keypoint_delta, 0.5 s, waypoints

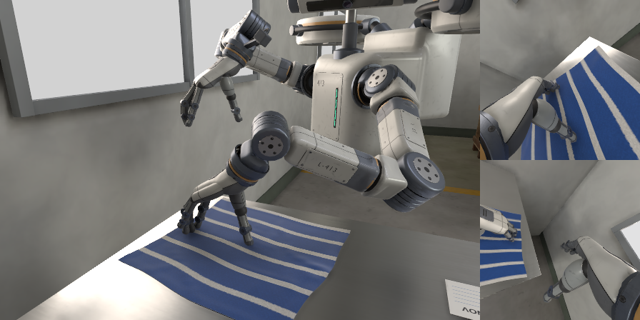R -63 129 744, 0 100 0, -95 0 -32, 96, tips 15 -12 123, 21 106 124, 4 106 125, -13 107 122, -28 104 102. L -42 306 546, -1 100 -1, 87 0 -50, 96, tips 15 12 123, 21 -106 124, 4 -107 125, -13 -107 122, -28 -104 102. Camera 1220, -1 29 96, 100 2 0

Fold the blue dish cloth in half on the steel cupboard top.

R498502496492499496509500502t500511501i500489501m500488500r500488500l500491504 L498500502504498499503502499m500501500
